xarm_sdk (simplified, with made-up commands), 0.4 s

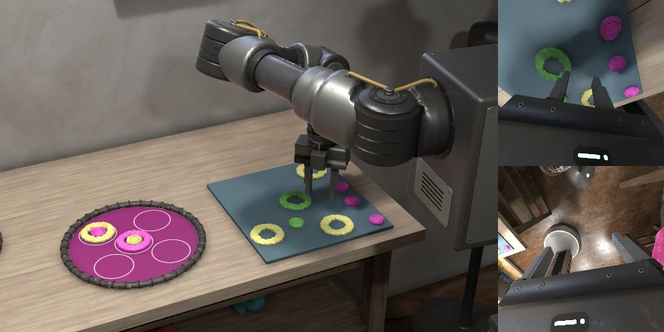R 448 -378 328, 0 0 -100, 0 -100 0, 110. L 455 201 52, 0 0 -100, -56 -83 0, 42. Camera -933 779 1010, 82 -25 -51, -29 -96 -1
right.set_servo_cartesian([448.2, -378.3, 327.9, 180.0, 0.0, 0.0])
right.set_gripper_position(850)
left.set_servo_cartesian([455.4, 201.2, 51.5, -180.0, 0.0, -34.3])
left.set_gripper_position(324)

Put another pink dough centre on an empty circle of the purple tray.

right.set_servo_cartesian([447.7, -378.6, 326.9, 180.0, 0.0, -0.1])
left.set_servo_cartesian([447.3, 130.3, 50.6, -180.0, 0.2, -41.8])
